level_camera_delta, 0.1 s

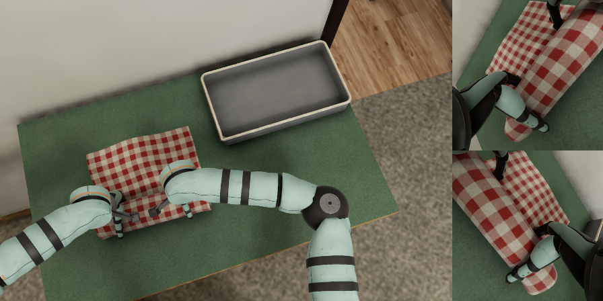R -113 1009 226, 17 91 -39, -37 42 83, 81, tips 12 -9 103, 18 87 105, 3 86 105. L -263 1009 183, 6 91 -42, 13 -42 -90, 81, tips 12 9 103, 18 -87 105, 3 -85 105. Camera 1041, -1 94 33, 100 1 0

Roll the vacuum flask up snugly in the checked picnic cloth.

R500500501t500501500i500500500m500501500 L500501500500500500500t500499501i500500501m500497500
